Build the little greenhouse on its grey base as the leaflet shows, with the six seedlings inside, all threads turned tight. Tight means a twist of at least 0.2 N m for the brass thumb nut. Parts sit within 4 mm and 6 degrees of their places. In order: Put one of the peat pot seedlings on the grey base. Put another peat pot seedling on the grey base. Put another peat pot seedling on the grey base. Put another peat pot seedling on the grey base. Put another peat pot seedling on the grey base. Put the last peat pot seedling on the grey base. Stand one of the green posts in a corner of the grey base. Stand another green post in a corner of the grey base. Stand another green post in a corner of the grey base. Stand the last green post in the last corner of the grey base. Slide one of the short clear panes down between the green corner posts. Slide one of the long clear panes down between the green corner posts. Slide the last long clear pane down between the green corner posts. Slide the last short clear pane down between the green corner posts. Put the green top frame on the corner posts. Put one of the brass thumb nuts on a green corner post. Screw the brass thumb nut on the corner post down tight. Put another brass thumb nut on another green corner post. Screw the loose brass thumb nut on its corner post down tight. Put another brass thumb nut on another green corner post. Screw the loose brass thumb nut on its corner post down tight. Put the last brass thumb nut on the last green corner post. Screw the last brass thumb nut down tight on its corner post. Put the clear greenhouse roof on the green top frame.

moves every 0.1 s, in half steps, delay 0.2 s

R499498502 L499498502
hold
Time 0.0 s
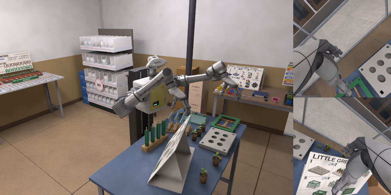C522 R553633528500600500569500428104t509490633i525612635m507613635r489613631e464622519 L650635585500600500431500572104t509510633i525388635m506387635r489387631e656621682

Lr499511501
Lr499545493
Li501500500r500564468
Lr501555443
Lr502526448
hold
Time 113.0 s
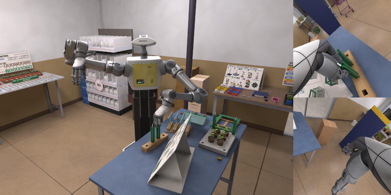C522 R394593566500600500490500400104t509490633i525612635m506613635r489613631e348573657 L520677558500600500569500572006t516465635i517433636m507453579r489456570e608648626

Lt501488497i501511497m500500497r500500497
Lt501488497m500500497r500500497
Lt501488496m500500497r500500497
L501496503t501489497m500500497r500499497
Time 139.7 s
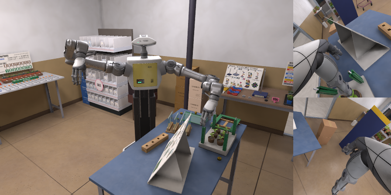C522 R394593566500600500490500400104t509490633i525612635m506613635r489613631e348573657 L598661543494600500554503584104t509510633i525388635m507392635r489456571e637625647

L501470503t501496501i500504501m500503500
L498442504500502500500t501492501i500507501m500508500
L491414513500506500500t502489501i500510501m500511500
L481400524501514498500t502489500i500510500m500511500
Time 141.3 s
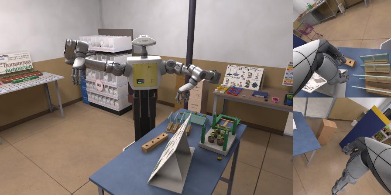C522 R394593566500600500490500400104t509490633i525612635m506613635r489613631e348573657 L562645588504600501600496505026t515472634i526429636m507430635r489456571e639619649

L444586572499544497500t500499499i499503499m500502499
L456592558500534500500t500493499i499504499m500504499r500500498
L474576536502520501500t500499500i499500500m500499500r500500501
L490556519500510500500t500499500i500501500m500501500r500500501
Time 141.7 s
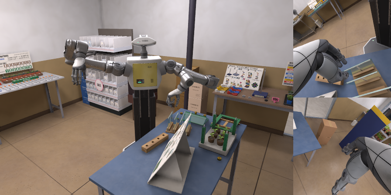C522 R394593566500600500490500400104t509490633i525612635m506613635r489613631e348573657 L549662604506600498595494470018t516467634i525433635m507433635r489456571e635631648

L498530508t500502501i501498501m500498501
Li501499500
hold
hold
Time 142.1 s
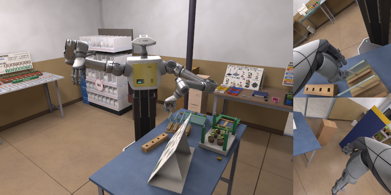C522 R394593566500600500490500400104t509490633i525612635m506613635r489613631e348573657 L547673608506600498593494464017t516466634i526433636m507433635r489456571e634636649

L501522503
L501542503
L499548502
L499542502499500502500
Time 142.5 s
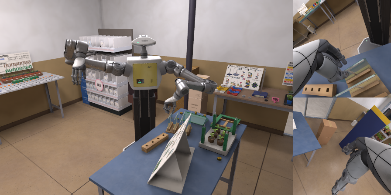C522 R394593566500600500490500400104t509490633i525612635m506613635r489613631e348573657 L547678608506600498593494464018t516467634i526433635m507433636r489456571e633638650

L501524503
L501506503
hold
hold
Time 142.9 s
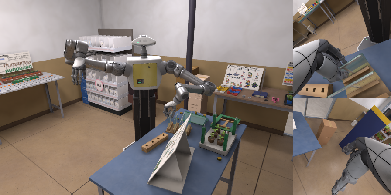C522 R394593566500600500490500400104t509490633i525612635m506613635r489613631e348573657 L546683608505600498593494464018t516467634i526433635m507433636r489456571e633642651

Lt501492500i499507500m499507500
Lt504476494i498514495m499513494
Lt505476493i498514495m499513493
Li498512495m499513493
Lt505475488i497513494m499513492
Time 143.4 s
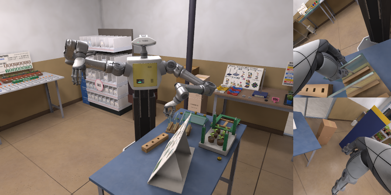C522 R394593566500600500490500400104t509490633i525612635m506613635r489613631e348573657 L546683608505600498593494464000t518455633i525441633m506441633r489456571e633642651

Lt506472486
hold
hold
L501498503500500500500
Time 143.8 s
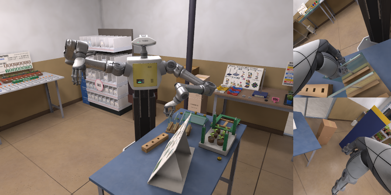C522 R394593566500600500490500400104t509490633i525612635m506613635r489613631e348573657 L546683608505600498593494464000t518455633i523441633m504441632r489456571e633642651

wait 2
L502482501
L502462501
L502448501
L502436501
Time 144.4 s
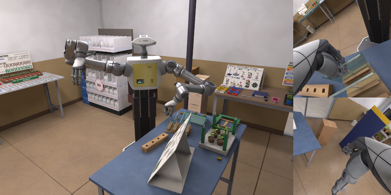C522 R394593566500600500490500400104t509490633i525612635m506613635r489613631e348573657 L547679608505600498593494464000t518455633i523441633m504441632r489456571e633640650

L503414499500498500500
L509396491500494500500
L527394474502486501500
L544400455502476501500
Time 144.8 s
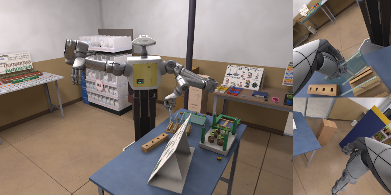C522 R394593566500600500490500400104t509490633i525612635m506613635r489613631e348573657 L548659606506600497594494467000t518454633i523440634m504442632r489456571e635629646

L560412437502466501500
L571426424500460500500
L578442415500456500500
L580452411500454500500
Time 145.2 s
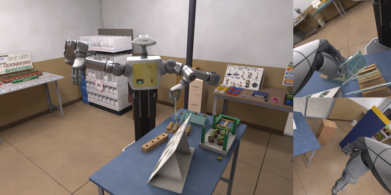C522 R394593566500600500490500400104t509490633i525612635m506613635r489613631e348573657 L559643594505600500599495488000t518454633i523440634m504442631r489456571e639616647

L584460408498454499500
L585468407498452499500
L586474405499452497500
L588478406499450497500
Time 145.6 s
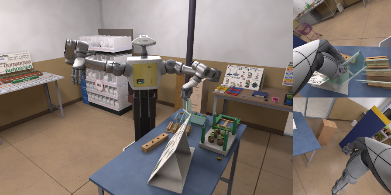C522 R394593566500600500490500400104t509490633i525612635m506613635r489613631e348573657 L579633571504600503596495527000t518454633i523440634m504442631r489456571e640611647

L586480405496450498500
L586484405496450498500
L586490405497452496500
L584498408497452496500
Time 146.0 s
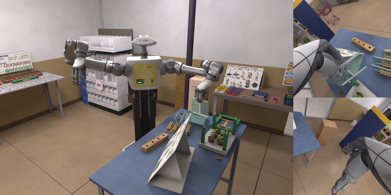C522 R394593566500600500490500400104t509490633i525612635m506613635r489613631e348572657 L598629550503600505580495560000t518454633i523440634m504442631r489456571e637608641

L570510422497458496500
L556520441497468496500
L535532464497480496500
L515540485
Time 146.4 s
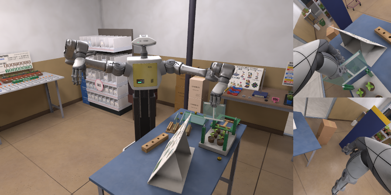C522 R394593565500600500490500400104t509490633i525612635m506613635r489613631e348572657 L611631535502600506562494579000t518454633i523440634m504442631r489456571e632607633

L505528498497498496500
hold
hold
L499498502498500499500
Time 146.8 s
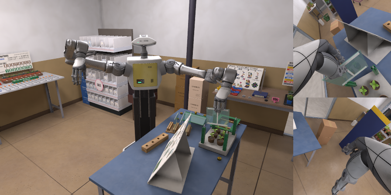C522 R394593566500600500490500400104t509490633i525612635m506613635r489613631e348572657 L613637533503600505558494581000t518454633i523440634m504442631r489456571e631609633

hold
L501498503498504504500
L503498504498510508500
L502498505500514509500
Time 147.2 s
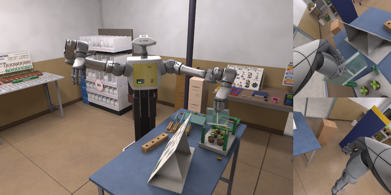C522 R394593566500600500490500400104t509490633i525612635m506613635r489613631e348572657 L613636532502600504560496580000t518454633i523440634m504442631r489456571e631609633

L502498505500514509500
L502498505500514509500
L500498504501512507500
L501498503500508504500
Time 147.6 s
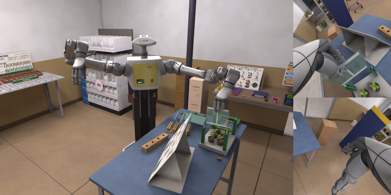C522 R394593566500600500490500400104t509490633i525612635m506613635r489613631e348572657 L613637533496600504569500573000t518454633i523440634m504442631r489456571e630610632

L501496503
hold
hold
hold
